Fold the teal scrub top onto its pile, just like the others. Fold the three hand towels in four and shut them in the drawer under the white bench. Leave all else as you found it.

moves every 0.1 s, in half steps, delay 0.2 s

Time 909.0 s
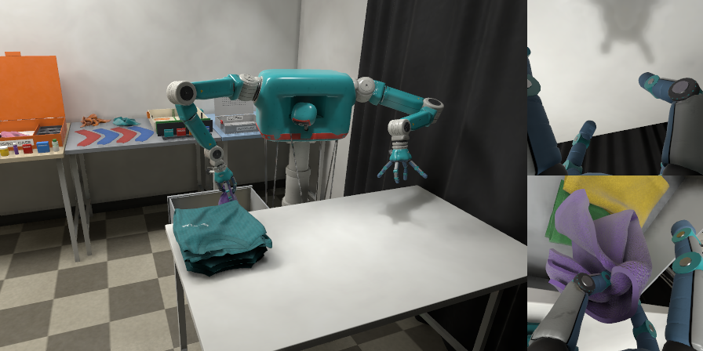C523 R467688652529595510596471502005t500493625i576500622m500511624r425500622e421572638 L651654621511595472564515575069t500541623i596500608m500459623r403500608e695596688

R488480497507534510500e482488529
R491486500508534509500e483494527
R495490498508534508500e486500523
R497492497507536506500e485504526
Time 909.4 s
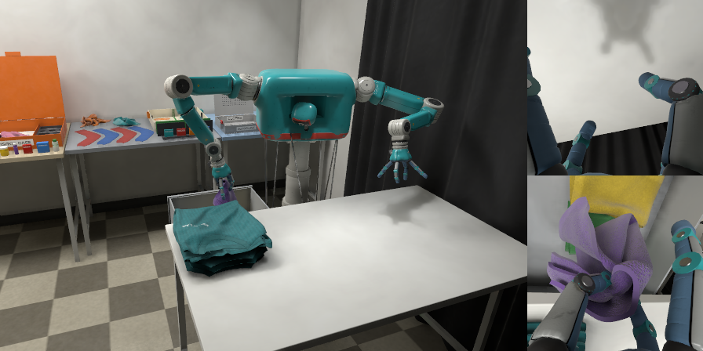C523 R464684651524597508595479477005t500493625i576500622m500511624r425500622e417569644 L650654621511595472564515575069t500541623i596500608m500459623r403500608e695596688

R497494499509536505500e482506529
R496494502508536503500
R496494500508536503500
R497494497508536503500e490506522
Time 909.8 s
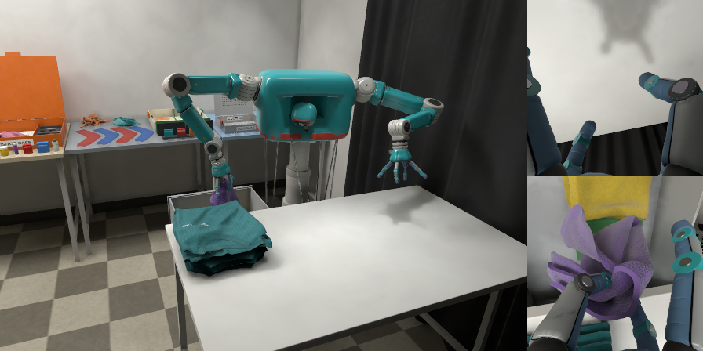C523 R463683651522597508588484455005t500493625i576500622m500511624r425500622e414569650 L651654621511595472564515575069t500541623i596500608m500459623r403500608e695596688

R497494499508536503500
R496494502506536504500
R498494501506536504500
R497496499509536505500 L501498502
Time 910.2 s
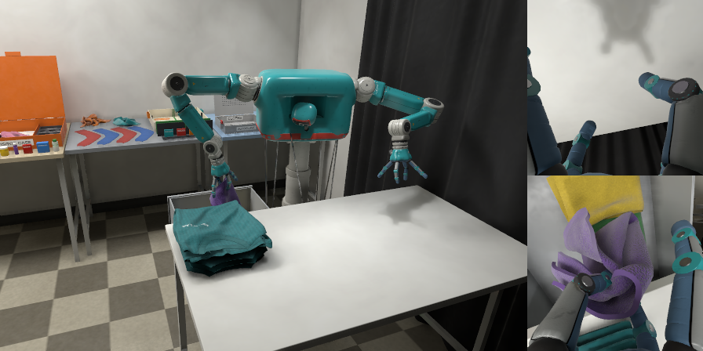C523 R462683651522597508573489432005t500493625i576500622m500511624r425500622e412570654 L651654621511595471564515575069t500541623i596500608m500459623r403500608e695596688

R497496499509534505500
R498496501508534503500
R498496501508536503500
R498496501508536503500
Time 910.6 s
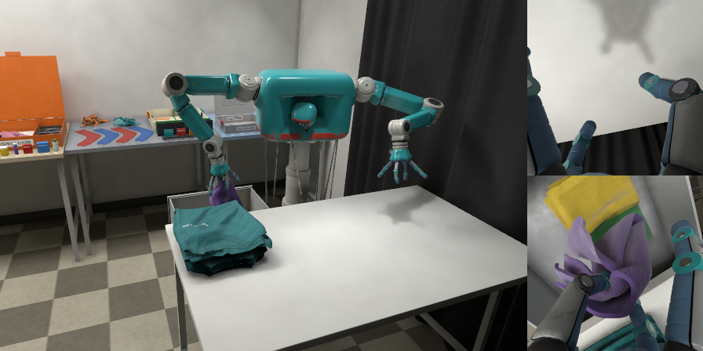C523 R462682651521598507553495415005t500493625i576500622m500511624r425500622e411570656 L651654621511595472564515575069t500541623i596500608m500459623r403500608e695596688

R500496500508536503500
R500496500508536503500
R498496501506534504500
R498496501506534504500
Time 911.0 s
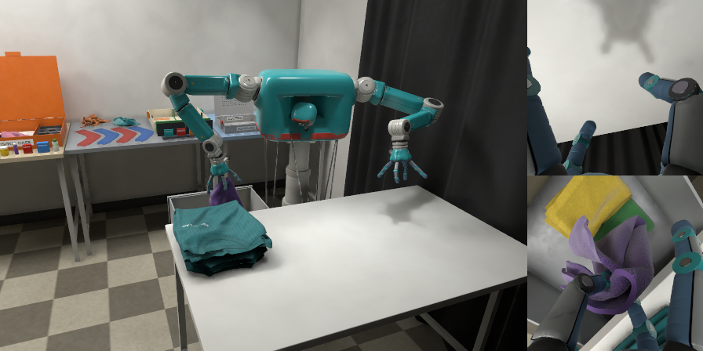C523 R462682650521598507529501404004t500493624i576500622m500511624r425500622e410570657 L651654621511595472564515575069t500541623i596500608m500459623r403500608e695596688

R500496500508536503500
R500498500510536502500
R500498500510536502500
R501498502508536503500
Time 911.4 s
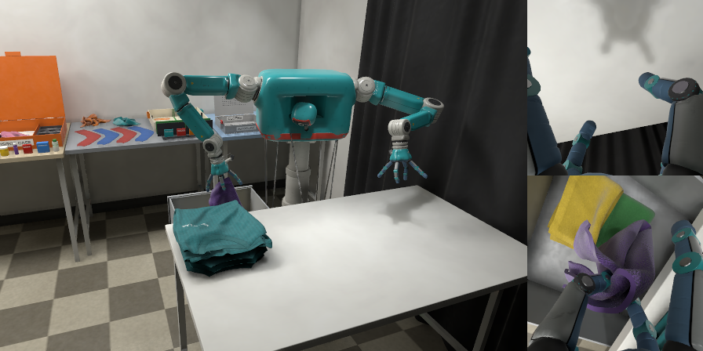C523 R461681650520598508499508400004t500493624i576500622m500511624r425500622e410571658 L651654621511595472564515575069t500541623i596500608m500459623r403500608e695596688

R501498502508534503500
R501498502509534500500
R500498500509536500500
R500496500508536503500
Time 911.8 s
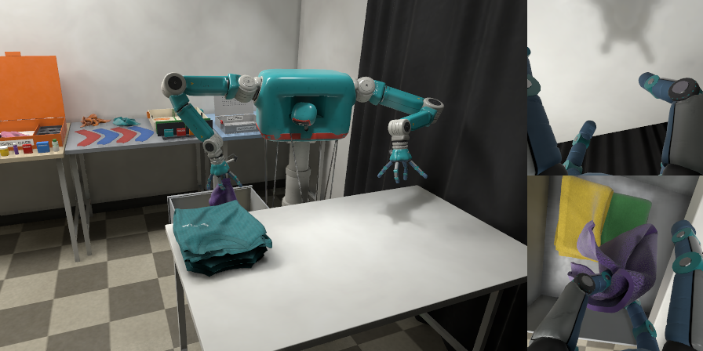C523 R462682650521597509474514405004t500493625i576500622m500511624r425500622e410571658 L651654621511595472564515575069t500541623i596500608m500459623r403500608e695596688

R503496501508534503500
R503498503509534500500
R503498503509536500500
R503498501509536500500
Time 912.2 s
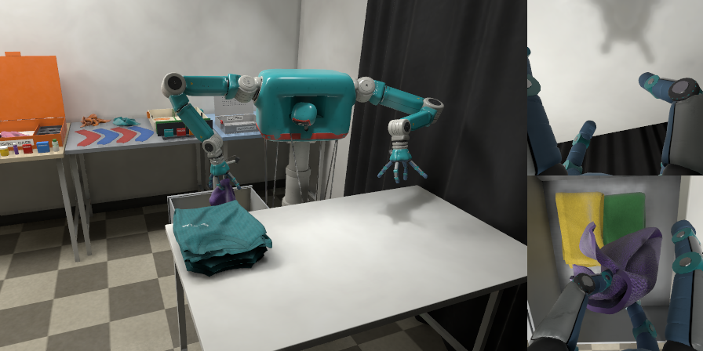C523 R462682651521597509450519416004t500493625i576500622m500510624r425500622e409572659 L651654621511595472564515575069t500541623i596500608m500459623r403500608e695596688

R503498501509536500500
R503498501510536502500
R503498501508534503500
R504498500508534503500
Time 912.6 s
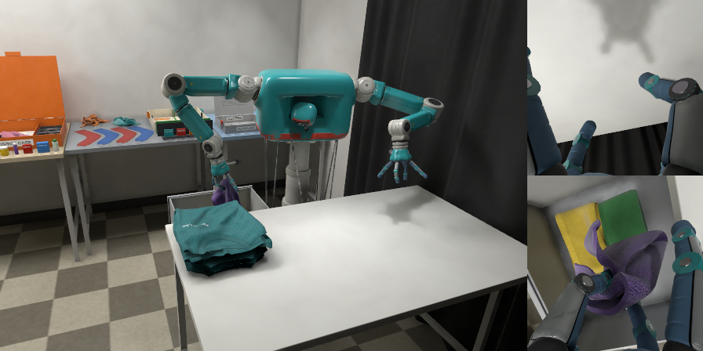C523 R463682651523597510429523434004t500493625i576500622m500510624r425500622e409572660 L651654621511595472564515575069t500541623i596500608m500459623r403500608e695596688

R505496502509534500500e502498495
R505496502507532501500
R503498501505528502500
R501498502504522500500
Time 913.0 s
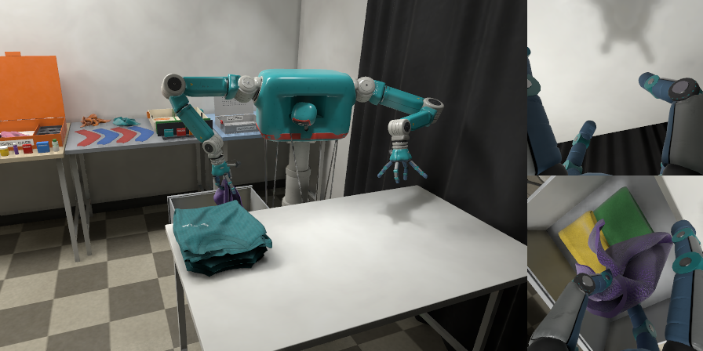C523 R464681651524597510416526452004t500493625i576500622m500510624r425500622e409572659 L651654621511595471564515575069t500541623i596500608m500459623r403500608e695596688

R501498502504514500500
R501498502503508501500
hold
hold
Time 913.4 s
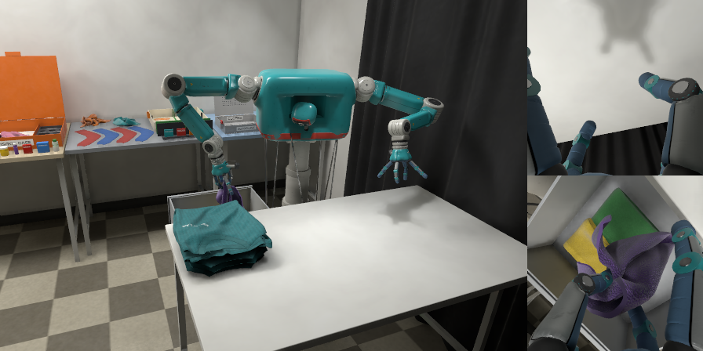C523 R464682651524597509410526466004t500493625i576500622m500510624r425500622e409573660 L651654621511595472564515575069t500541623i596500608m500459623r403500608e695596688

hold
hold
hold
hold
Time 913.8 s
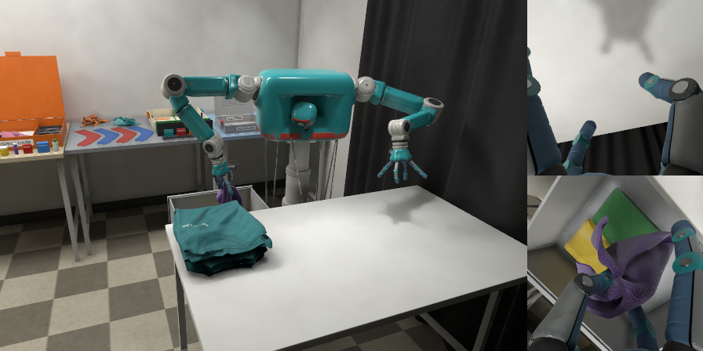C523 R464682651524597509410526466004t500493625i576500622m500510624r425500622e409573660 L651654621511595472564515575069t500541623i596500608m500459623r403500608e695596688

hold
hold
hold
hold
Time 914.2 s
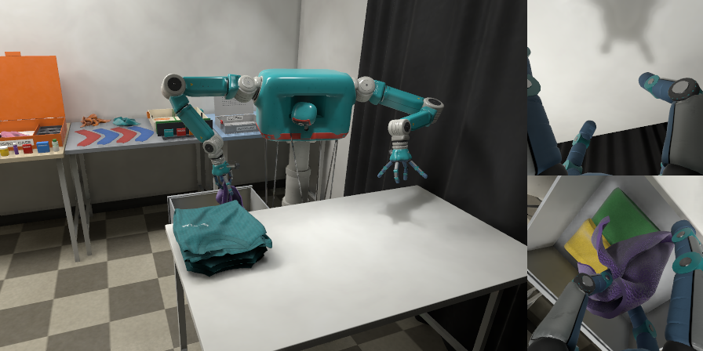C523 R464682651524597509410526466004t500493625i576500622m500510624r425500622e409573660 L651654621511595472564515575069t500541623i596500608m500459623r403500608e695596688

hold
hold
R500496500
R500488500 L500490500
